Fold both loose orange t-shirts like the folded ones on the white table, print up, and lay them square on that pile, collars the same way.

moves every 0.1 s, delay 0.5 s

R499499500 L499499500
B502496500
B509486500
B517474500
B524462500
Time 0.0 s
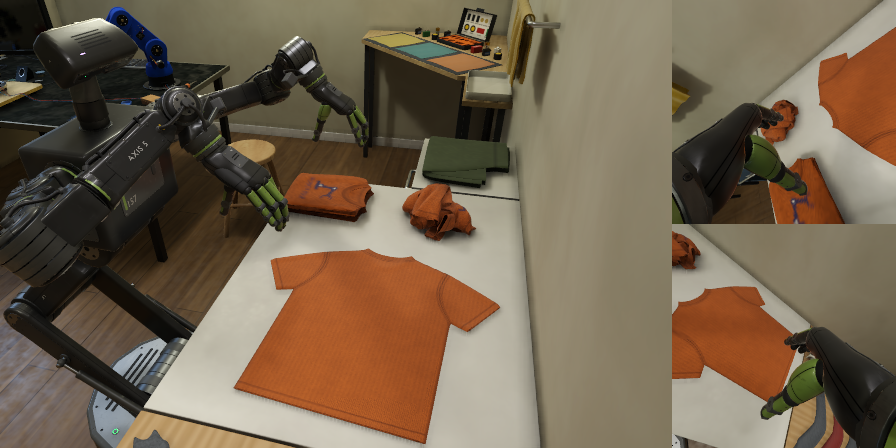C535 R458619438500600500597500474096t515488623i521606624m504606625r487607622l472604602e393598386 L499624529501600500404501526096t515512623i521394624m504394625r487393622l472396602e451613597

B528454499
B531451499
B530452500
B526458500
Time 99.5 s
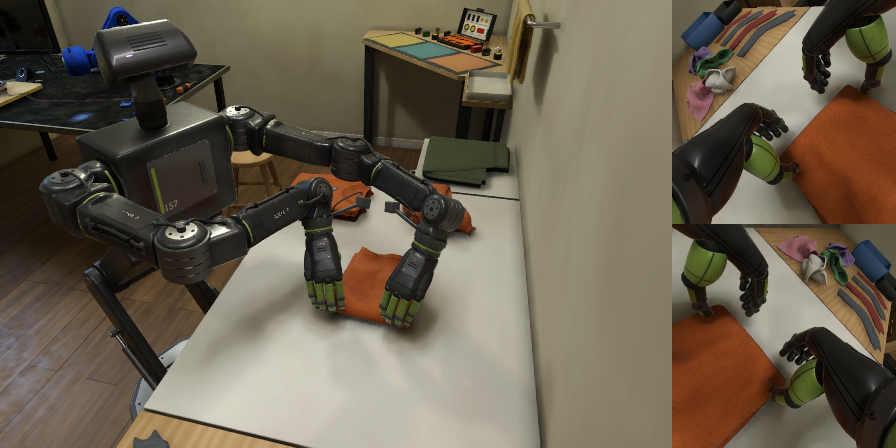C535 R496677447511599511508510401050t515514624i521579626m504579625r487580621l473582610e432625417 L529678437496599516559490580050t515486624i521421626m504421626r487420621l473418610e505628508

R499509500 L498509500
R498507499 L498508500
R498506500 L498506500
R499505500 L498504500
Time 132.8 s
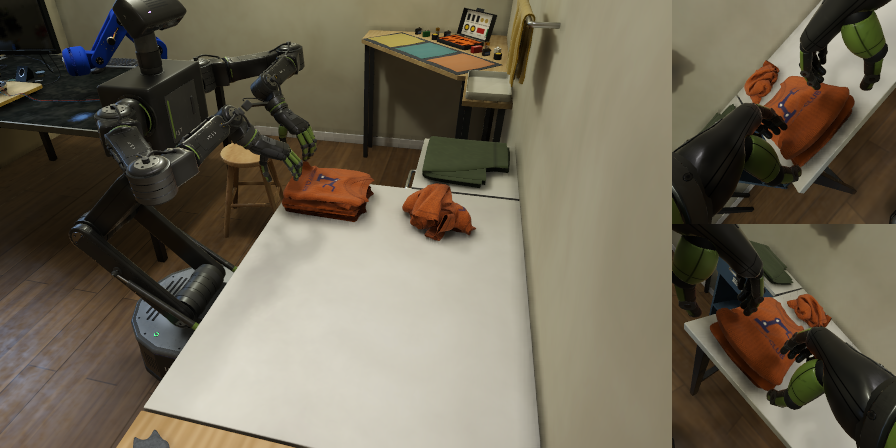C535 R459659557511599505599489510060t515509624i521584625m504584625r488585622l472587610e398622481 L467660590507599490419512558061t515491624i521415625m504415625r487416622l472413610e457614685

hold
R499499501
hold
R499499501 L500500502
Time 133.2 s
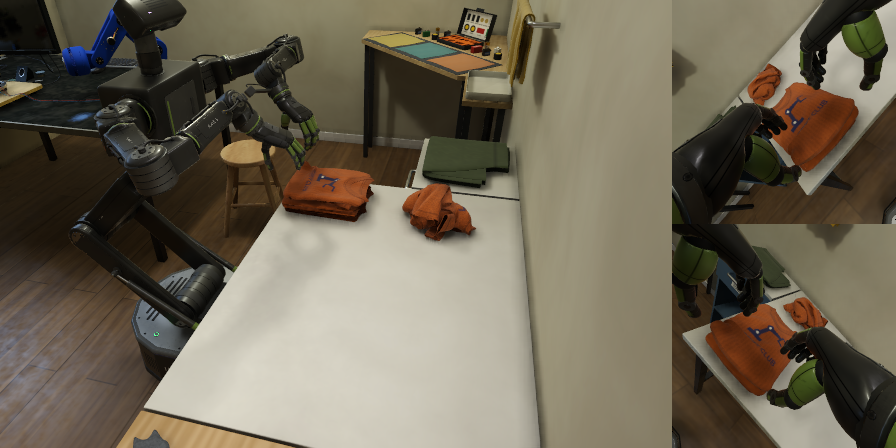C535 R460653556509599506599491510060t515509624i521584625m504584625r488585622l472587610e399619482 L469654589505599491419509558061t515491624i521415625m504415625r487416622l472413610e457610685

R500500501
hold
R499499501
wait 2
L498502502500500501500
L496506504501500503500
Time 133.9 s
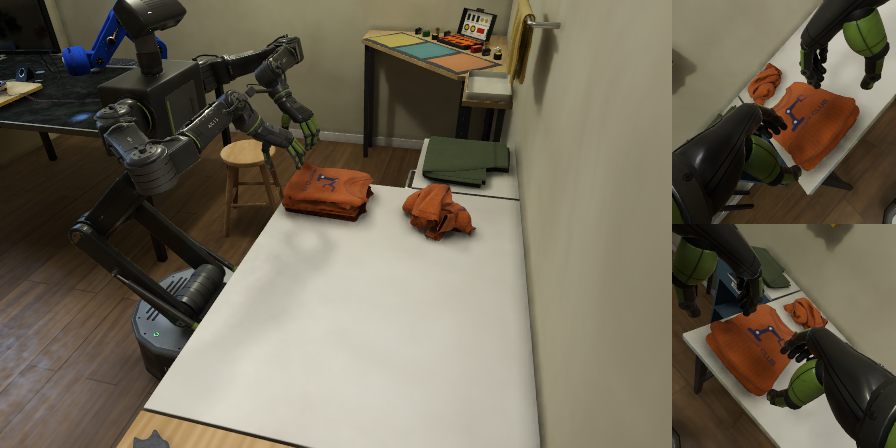C535 R460653557509599506599490510060t515509624i521584625m504584625r488585622l472587610e399619482 L469654590505599491419509558061t515491624i521415625m504415625r487416622l472413610e457611685

L494511506501500504500
L493514508501500505500
L492517508501500506500
L493518507502500506500
L494517505502500505500
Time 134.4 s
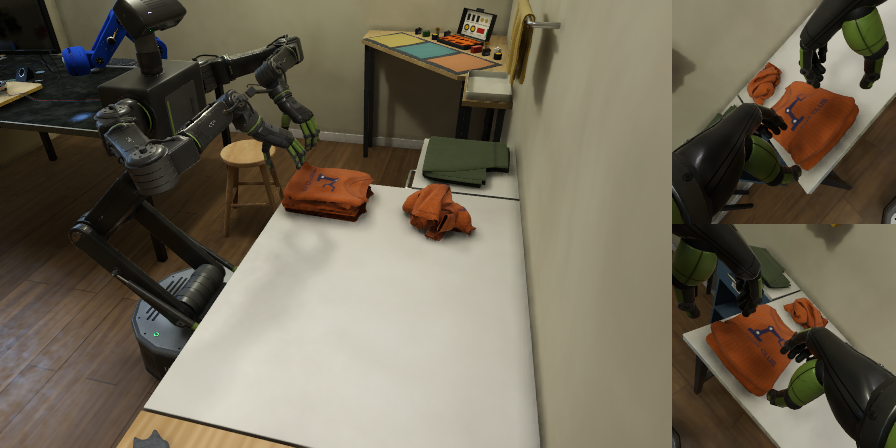C535 R460653557509599506599490510060t515509624i521584625m504584625r488585622l472587610e399619482 L468656590503600491419507558061t515491624i521415625m504415625r487416622l472413610e457611686

L496516503501500504500
L496516501
L496516501
L496514500
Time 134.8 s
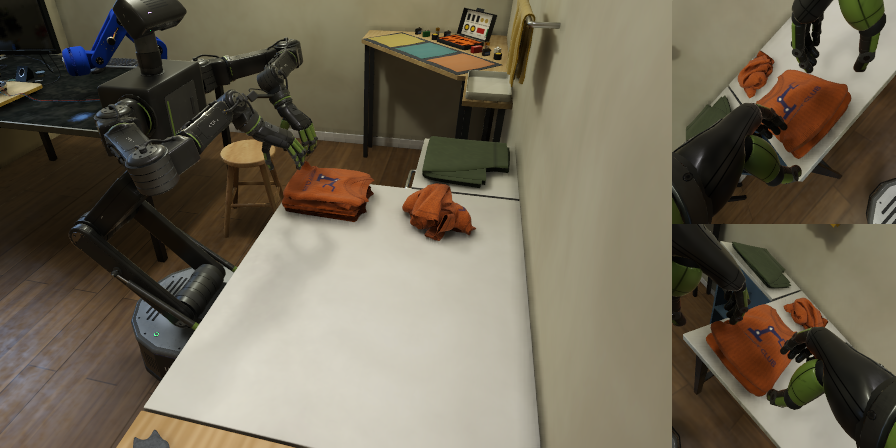C535 R460653557509599506599490510060t515509624i521584625m504584625r488585622l472587610e399619482 L466662593496600493419501558061t515491624i521415625m504415625r487416622l472413610e456614688

R499499500 L498511500
R500498497 L498508500e501503500
R502497493 L499506501
R503496488499500499500
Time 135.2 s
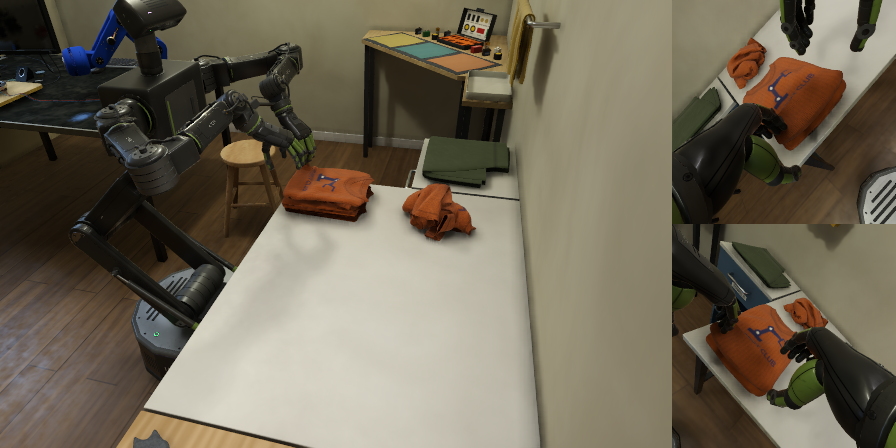C535 R460653557509599506599490510060t515509624i521584625m504584625r488585622l472587610e399619482 L464670594491599494419496558061t515491624i521415625m504415625r487416622l472413610e456619688

R504495485
R505492482499501499500 L499496500
R505492481 L499492500
R506493480499500498500 L500487500
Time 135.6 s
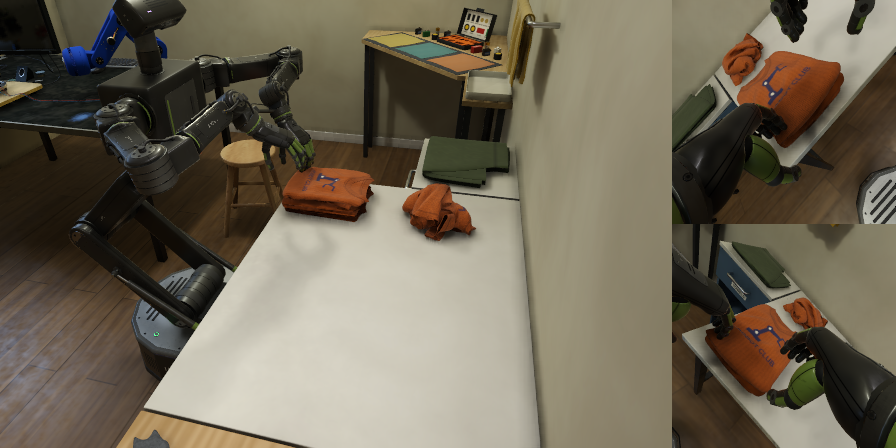C535 R461653556509599506599490510060t515509624i521584625m504584625r488585622l472587610e399618482 L463674594491599494419496558061t515491624i521415625m504416625r487416622l472413610e456621688

R506493480 L500482500
R505492480 L501479500
R505492479499501498500 L502478499
R506492480 L505477499500501498500e499486499
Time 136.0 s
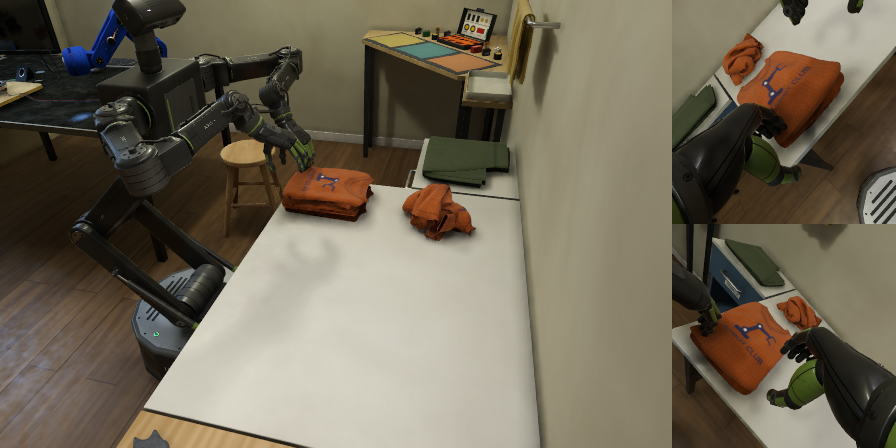C535 R463650548510599505599489510060t515509624i521584625m504584625r488585622l472587610e394617478 L463673594491599494419496558060t515491624i521415625m504416625r487416622l472413610e456620688

R506493480 L509477500500502497500e498487500
R506492481499500499500 L517477500500502496500e498489501
R506491480499501498500 L525477500500502495500
R506493481 L534478500500503494500
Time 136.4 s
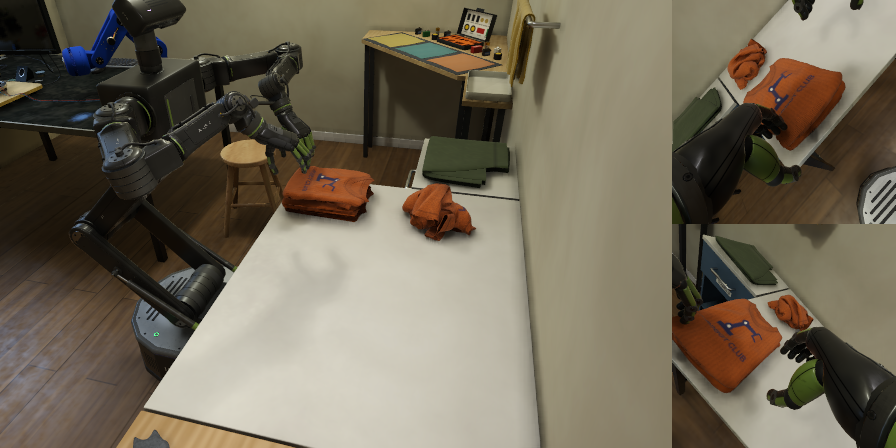C535 R466648540512599504599488510060t515509624i521584625m504584625r488585622l472587610e389617476 L464666594491599494419496558061t515491624i521415625m504416625r487416622l472413610e456617688

R505494481499500498500 L540479500500503494500
R505493482499500498500 L543480500500502495500
R504493484 L541482500500502496500
R503494487500501499500 L533486501499501496500e501496496
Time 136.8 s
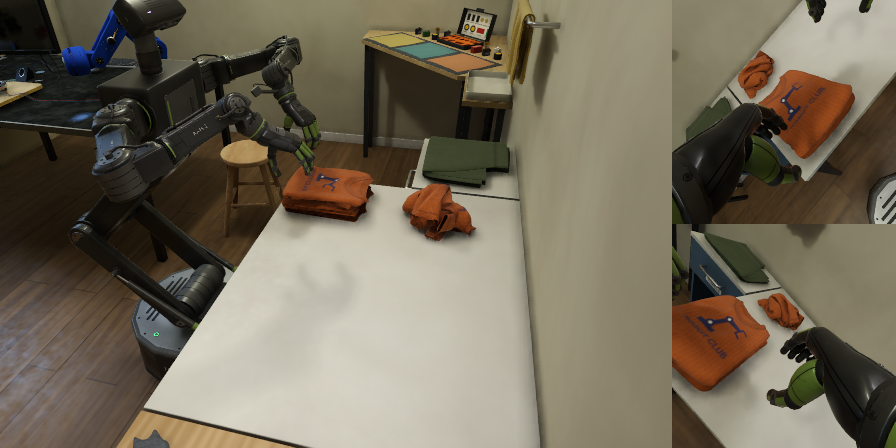C535 R469644530515599503598485509060t515509624i521584625m504584625r488585622l472587610e384618474 L472656594497600495420501560061t515491624i521415625m504416625r487416622l472413610e455611689

R502496491e496496499 L524490501499501496500
Re499497500 L513494501
hold
R499499501
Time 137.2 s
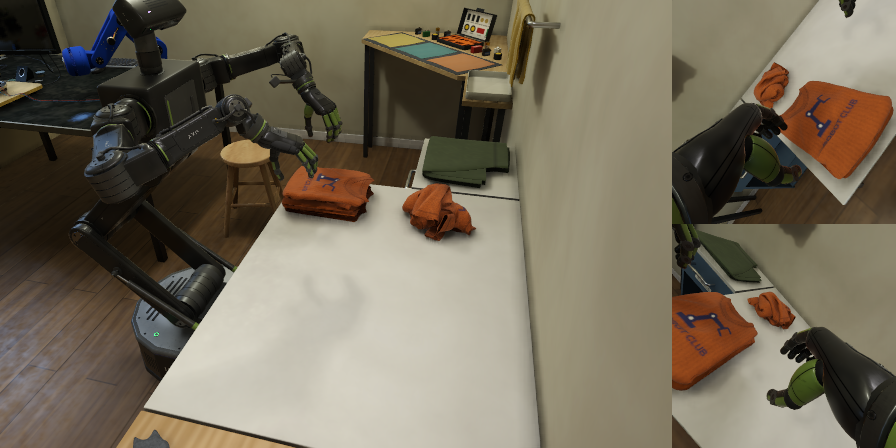C535 R471642522516599502598484509060t515509624i521584625m504584625r488585622l472587610e381618473 L490648593503600495423506563061t515491624i521415625m504416625r487416622l472413610e456610687

hold
hold
B502496500
B506489500
